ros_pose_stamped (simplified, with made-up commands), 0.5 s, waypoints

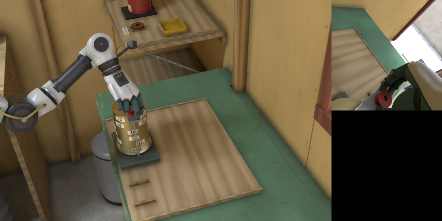R 508 -414 1028, 1 0 -100, -8 -100 0, 23, tips 15 28 125, 24 65 125, 6 66 125, -9 41 57, -22 41 52. Base. Camera -98 -1299 1820, 51 61 -60, 73 -68 -7
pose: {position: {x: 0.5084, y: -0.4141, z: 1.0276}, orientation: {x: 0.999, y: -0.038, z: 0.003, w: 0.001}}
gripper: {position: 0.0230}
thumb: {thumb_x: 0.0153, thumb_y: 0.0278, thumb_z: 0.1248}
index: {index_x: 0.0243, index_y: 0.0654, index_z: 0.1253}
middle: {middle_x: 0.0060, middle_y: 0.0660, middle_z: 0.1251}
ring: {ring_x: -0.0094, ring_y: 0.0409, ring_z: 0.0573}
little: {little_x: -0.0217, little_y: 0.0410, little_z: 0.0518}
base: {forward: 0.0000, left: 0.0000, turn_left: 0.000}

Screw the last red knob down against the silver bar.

pose: {position: {x: 0.5078, y: -0.4145, z: 1.0284}, orientation: {x: 0.996, y: -0.086, z: 0.000, w: 0.000}}
gripper: {position: 0.0291}
thumb: {thumb_x: 0.0154, thumb_y: 0.0251, thumb_z: 0.1248}
index: {index_x: 0.0241, index_y: 0.0692, index_z: 0.1254}
middle: {middle_x: 0.0055, middle_y: 0.0681, middle_z: 0.1251}
ring: {ring_x: -0.0095, ring_y: 0.0410, ring_z: 0.0573}
little: {little_x: -0.0216, little_y: 0.0410, little_z: 0.0530}
base: {forward: -0.0002, left: 0.0001, turn_left: 0.000}
